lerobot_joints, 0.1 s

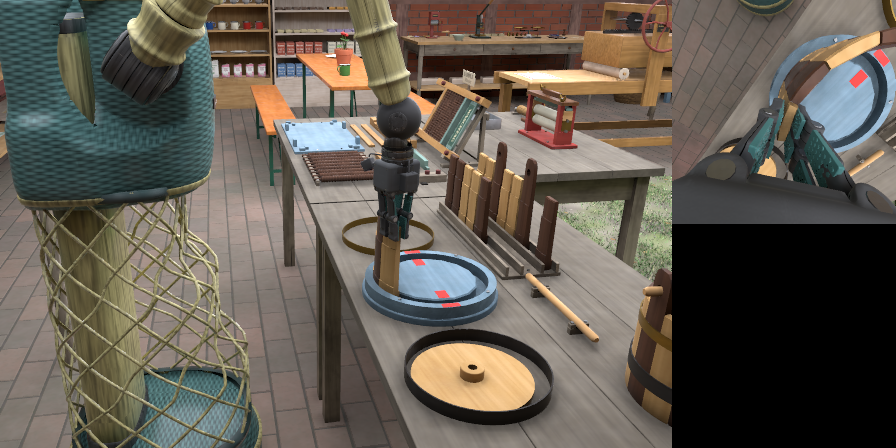R joints 141 14 -15 122 -5 -17 -132, 584 -412 181, 0 0 -100, 89 45 0, 13. Torso joints 724. Base. Camera 329 -1619 666, 10 93 -36, 99 -11 1
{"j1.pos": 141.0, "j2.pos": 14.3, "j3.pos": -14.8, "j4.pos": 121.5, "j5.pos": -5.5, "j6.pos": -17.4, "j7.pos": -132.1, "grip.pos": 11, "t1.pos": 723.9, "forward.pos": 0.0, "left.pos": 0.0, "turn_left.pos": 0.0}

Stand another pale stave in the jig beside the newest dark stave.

{"j1.pos": 141.0, "j2.pos": 14.3, "j3.pos": -14.8, "j4.pos": 121.5, "j5.pos": -5.5, "j6.pos": -17.5, "j7.pos": -132.1, "grip.pos": 27, "t1.pos": 723.9, "forward.pos": 0.0, "left.pos": 0.0, "turn_left.pos": 0.0}
